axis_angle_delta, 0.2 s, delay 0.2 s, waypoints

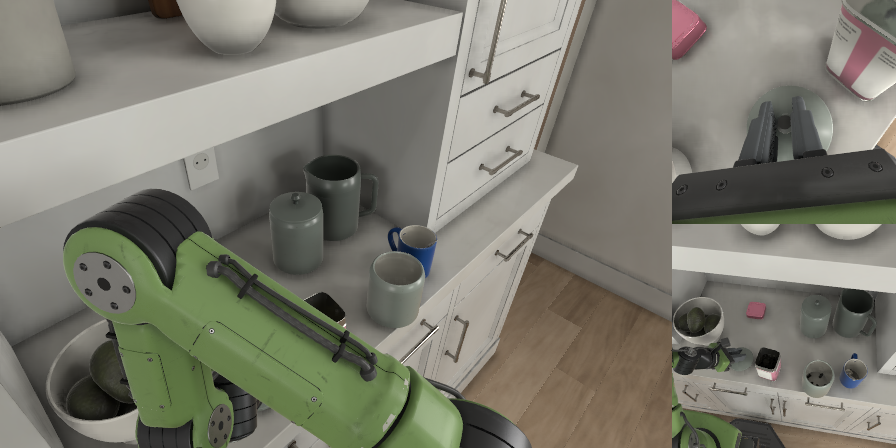R 375 -24 965, 51 -48 -72, -68 -73 0, 19. Camera -11 194 1594, 55 -57 -61, -71 -70 2

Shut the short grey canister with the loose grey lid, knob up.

position: 0.5 -0.1 5.8; rotation: 0.67 -0.62 -0.40 0.1; gripper: 0.0
